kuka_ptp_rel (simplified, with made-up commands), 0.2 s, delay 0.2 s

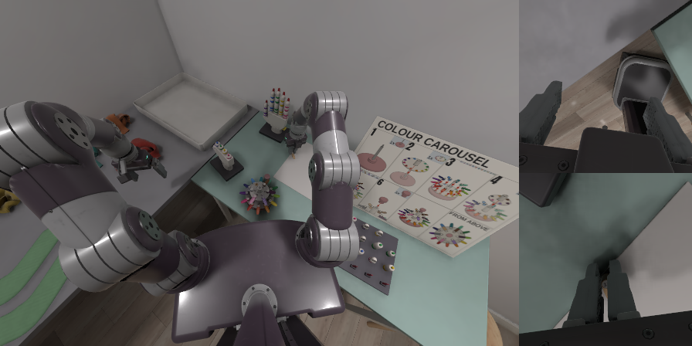R joints 8 55 9 79 0 37 166, 535 -256 17, 0 0 -100, 10 -100 0, 12. L joints 27 6 31 98 0 45 -27, 379 352 183, 1 0 -100, 0 -100 0, 94. Torso joints 781. Base. Camera 9 -9 744, 50 -7 -86, -14 -99 0

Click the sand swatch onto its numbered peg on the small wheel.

R: PTP_REL {A1 0.19, A2 -1.33, A3 -0.12, A4 0.81, A5 -0.04, A6 0.70, A7 -1.15}
R: GRIP(0.2)
